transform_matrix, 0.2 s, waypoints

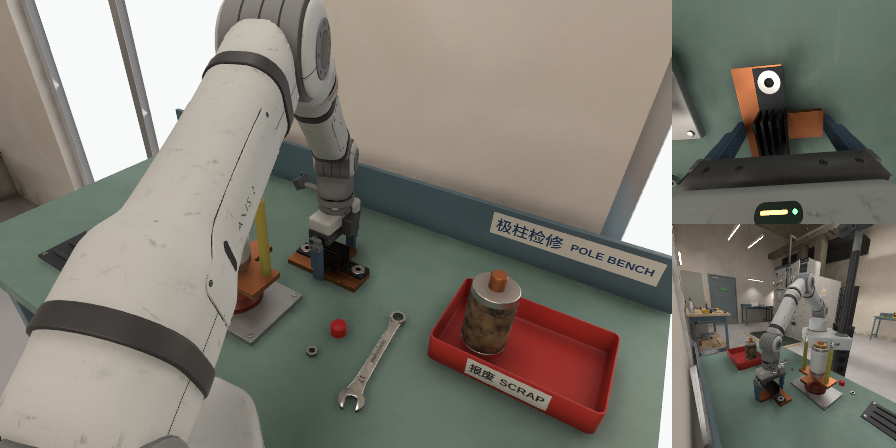R 382 562 15, 0 0 -100, 78 63 0, 108. Base. Camera 162 -135 594, 25 79 -56, 95 -30 0
matrix: -0.625 0.781 -0.002 0.382 0.781 0.625 -0.003 0.562 -0.001 -0.003 -1.000 0.015; gripper: 0.108
base: 0.000 0.000 0.000

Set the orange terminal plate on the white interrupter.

matrix: -0.625 0.781 -0.001 0.382 0.781 0.625 -0.003 0.563 -0.002 -0.003 -1.000 0.015; gripper: 0.098
